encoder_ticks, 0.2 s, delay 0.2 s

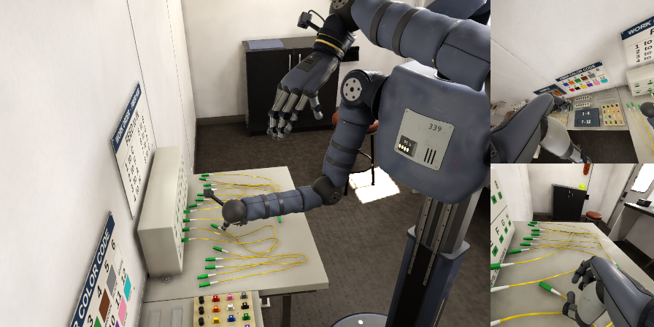R joints 14 1 14 82 -45 -107 138, 422 -446 937, 20 -38 -90, -89 -46 0, 7, tips 18 31 106, 18 63 108, 6 43 74, -10 40 66, -22 39 60. L joints 129 5 -83 93 92 -97 88, 434 -86 1471, 0 0 -100, -100 0 0, 96, tips 15 12 123, 21 -106 124, 4 -106 125, -13 -107 122, -28 -104 102. Torso joints 911. Base. Camera 863 419 1787, -44 -73 -53, -84 54 -5
2204,2062,2205,2984,1530,831,3621,7,18,31,106,18,63,108,6,43,74,-10,40,66,-22,39,60,3511,2110,1100,3111,3095,948,3052,96,15,12,123,21,-106,124,4,-106,125,-13,-107,122,-28,-104,102,911,0,0,2048

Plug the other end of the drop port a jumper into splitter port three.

2270,2072,2241,2867,1527,841,3694,8,17,31,107,18,63,108,6,43,74,-10,40,66,-21,39,60,3510,2110,1099,3110,3095,948,3051,96,15,12,123,21,-106,124,4,-106,125,-13,-107,122,-28,-104,102,911,0,0,2048
